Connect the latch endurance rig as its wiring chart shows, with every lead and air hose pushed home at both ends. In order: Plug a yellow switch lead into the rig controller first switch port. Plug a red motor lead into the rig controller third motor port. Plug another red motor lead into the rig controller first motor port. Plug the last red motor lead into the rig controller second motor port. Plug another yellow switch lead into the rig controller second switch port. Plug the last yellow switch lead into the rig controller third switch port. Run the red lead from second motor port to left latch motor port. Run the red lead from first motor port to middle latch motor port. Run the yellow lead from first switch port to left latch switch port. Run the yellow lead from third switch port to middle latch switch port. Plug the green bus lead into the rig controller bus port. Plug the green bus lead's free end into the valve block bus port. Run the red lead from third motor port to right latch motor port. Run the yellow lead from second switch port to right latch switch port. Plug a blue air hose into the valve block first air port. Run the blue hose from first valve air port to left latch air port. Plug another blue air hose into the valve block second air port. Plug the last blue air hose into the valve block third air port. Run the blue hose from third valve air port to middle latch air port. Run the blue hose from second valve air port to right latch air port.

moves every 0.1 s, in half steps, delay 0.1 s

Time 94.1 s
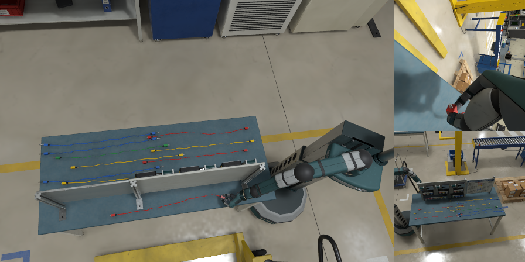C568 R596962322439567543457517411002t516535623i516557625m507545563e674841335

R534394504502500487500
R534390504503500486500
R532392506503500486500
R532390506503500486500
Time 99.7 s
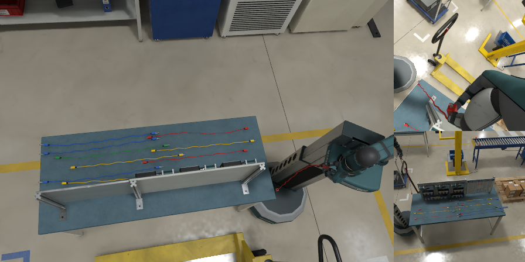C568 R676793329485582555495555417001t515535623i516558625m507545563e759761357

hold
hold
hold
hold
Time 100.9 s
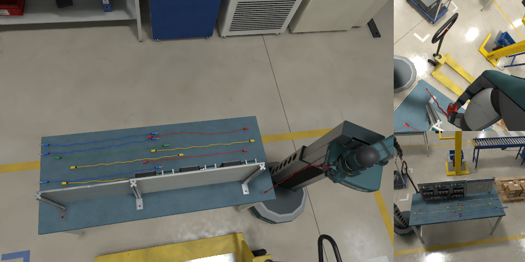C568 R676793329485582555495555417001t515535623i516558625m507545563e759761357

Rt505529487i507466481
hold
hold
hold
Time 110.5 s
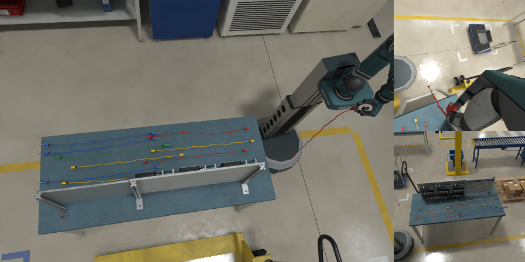C568 R727793404454582534548555432001t517535623i516557625m507545563e774761478

B477500525
R500500500t501530487 B473499531
B468499536
B464499541
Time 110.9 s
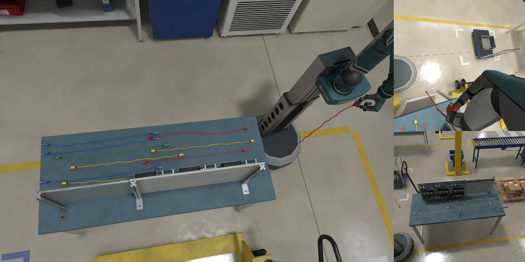C568 R731793411451582530554555437001t517535623i516557625m507545563e772761487

B459499546
B455498553
R500500500 B452498559
B449497563
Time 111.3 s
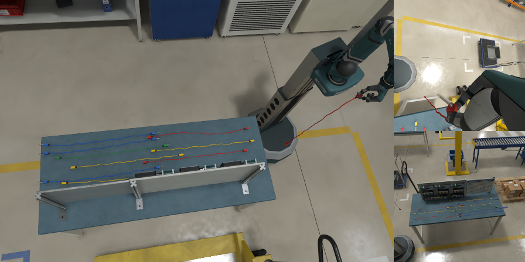C568 R737793423448582523563555445001t516535624i516557625m507545563e767761504

B445497567
B441496570
R497498503 B439496574
B437496576
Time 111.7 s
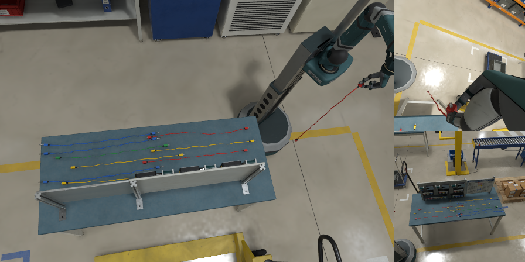C568 R742793440444582512572555459001t516535624i516557625m507545563e756761525

B434495579
B432495582
R497500500 B431494583
B430494584
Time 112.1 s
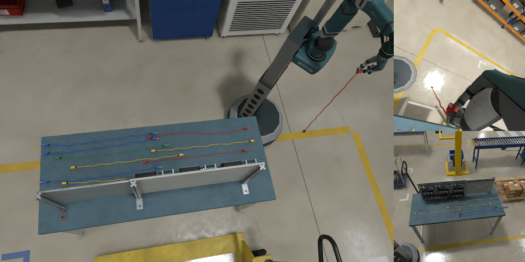C568 R744793462443582498580555477001t516535624i516557625m507545563e737761547

B428494586
B428494586
B428494586
B428494586
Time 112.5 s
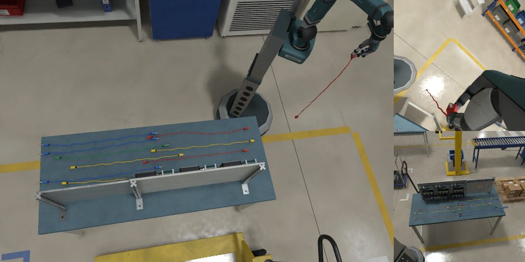C568 R740793485445582483583555498001t516535624i516557625m507545563e712761565

B428494586
B428494586
B430494584
B431494582
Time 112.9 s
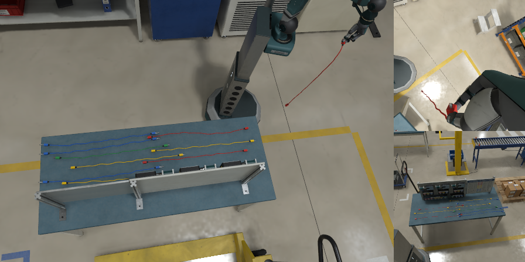C568 R730793506451582470581555520001t516535624i516557625m507545563e683761576

B432494580
B434494577
B438495574
B440495569
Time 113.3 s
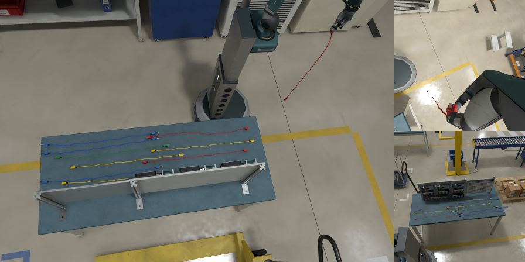C568 R716793523460582459574555539001t516535624i516557625m507545563e653761579

B443496565
B445496562
B449496558
B453497553
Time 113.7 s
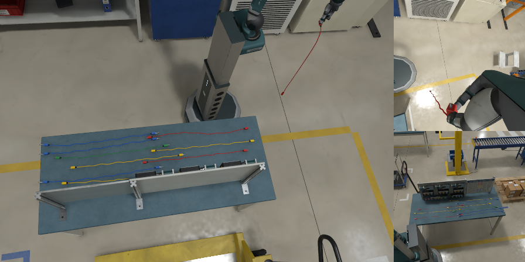C568 R702793534470582452564555553001t516535624i516557625m507545563e628761576

B457497547
B461498542
B465498537
R501500499 B469499531
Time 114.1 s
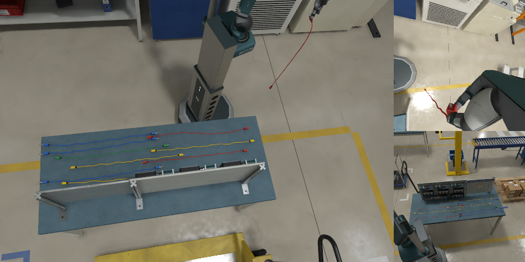C568 R690793540477582448555555562001t516535624i516557625m507545563e609761571

B473499526
B478499521
B483499516
R503500500 B488500511
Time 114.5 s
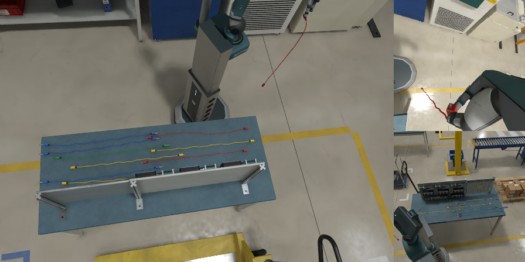C568 R682793543482582446550555567001t516535624i516557625m507545563e598761565

B493500506
hold
hold
hold
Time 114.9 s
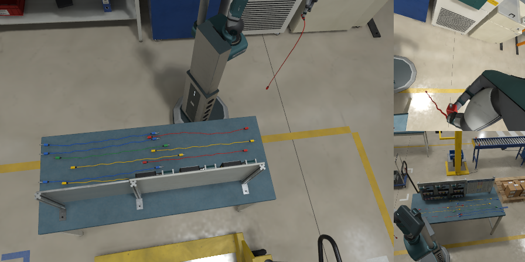C568 R680793542483582446549555568001t516535624i516557625m507545563e595761563

Rt504530486
hold
R499500499
hold
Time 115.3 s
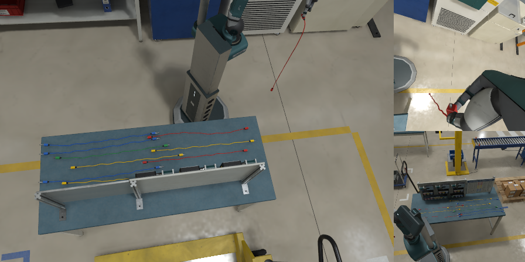C568 R681793543483582446549555568001t516535624i516557625m507545563e595761564

hold
hold
hold
hold
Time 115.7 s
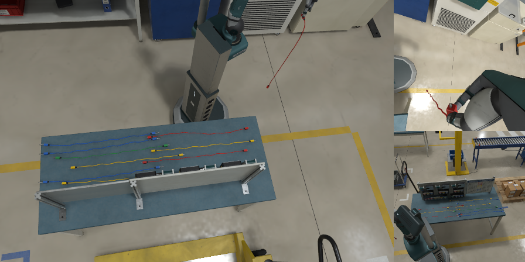C568 R681793543483582446549555568001t516535624i516557625m507545563e595761564

B497500497
B490500490
B481500480
B472501469
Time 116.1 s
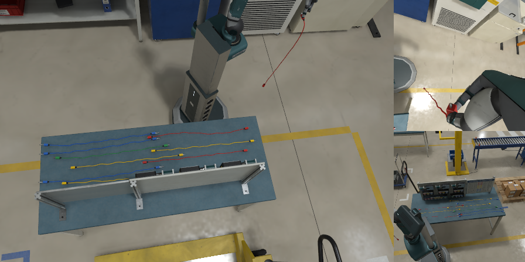C568 R679793541482582446549555567001t516535624i516557625m507545563e594761563

B464502458
R497500497 B456502451
B448503445
R496498498 B442504439
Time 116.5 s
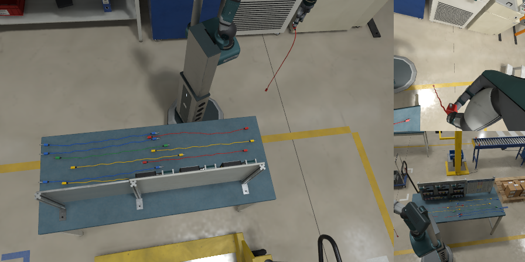C568 R663793521476582448556555561001t516534624i516557625m507545563e583761554

B437505434
B433505432
B430505431
R499500501 B429506429
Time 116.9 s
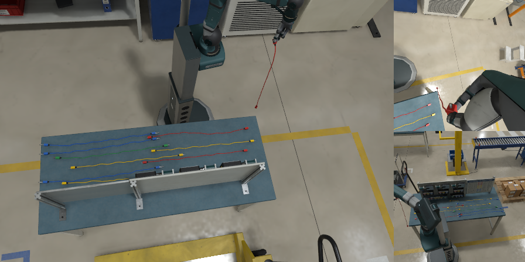C568 R631793493467582454567555549001t516534624i516557625m507545563e560761541

B428506428
B428506431
B430505434
B433505437
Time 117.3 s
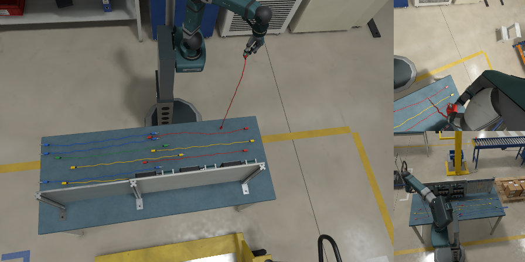C568 R591793469457582462576555534001t516535624i516557625m507545563e531761532

B438505441
B443504446
B450503454
B457503460
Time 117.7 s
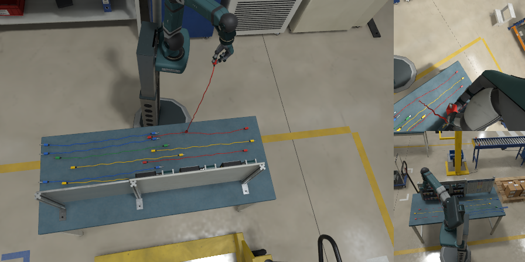C568 R553793457452582470581555520001t516535624i516557625m507545563e505761529

B465502466
R504500502 B473502476
B482502485
R506500500 B491501493
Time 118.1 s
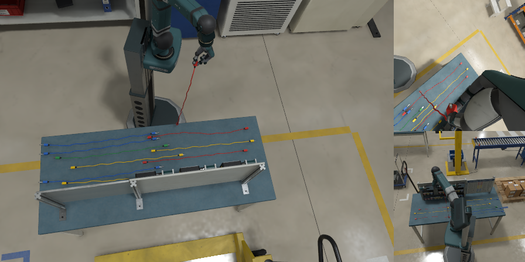C568 R532793453449582475583555512001t516535624i516557625m507545563e489761529

hold
hold
hold
hold
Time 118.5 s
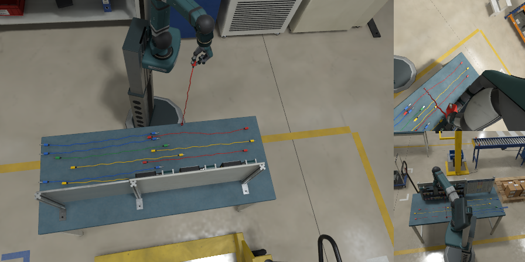C568 R532793453449582475583555512001t516535624i516557625m507545563e487761529

hold
hold
hold
hold
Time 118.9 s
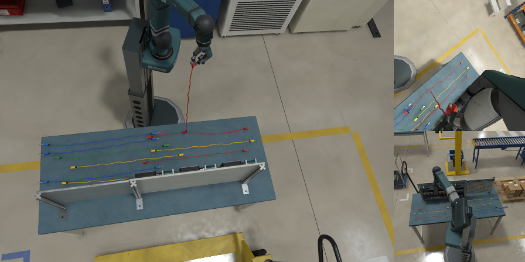C568 R531793453449582475583555512001t516535624i516557625m507545563e487761529

hold
B500500500
hold
hold
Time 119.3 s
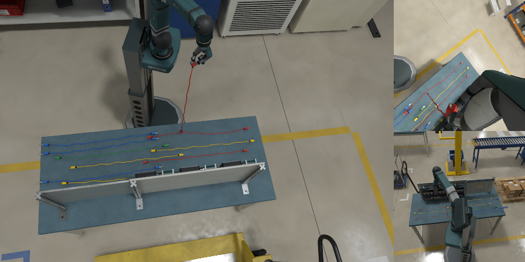C568 R531793453449582475583555512001t516535624i516557625m507545563e487761529

hold
hold
hold
hold
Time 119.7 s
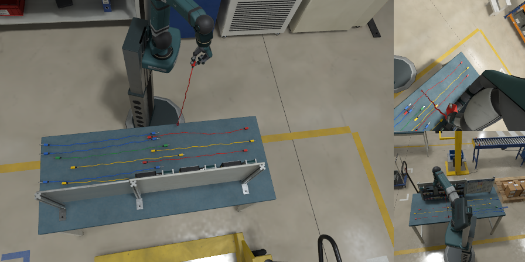C568 R531793453449582475583555512001t516535624i516557625m507545563e487761529

hold
hold
hold
hold
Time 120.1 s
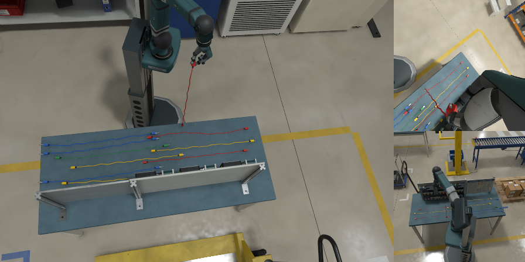C568 R531793453449582475583555512001t516535624i516557625m507545563e487761529

hold
R519500491502524496500
R539500483505550493500
R549500477505562490500
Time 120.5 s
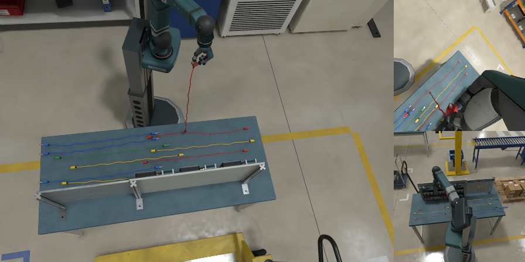C568 R533793452448583482584553502001t516535624i516557625m507545563e488761528

R551502475505566490500
R548500478506568489500
R548500481506568489500
R548500481506568489500
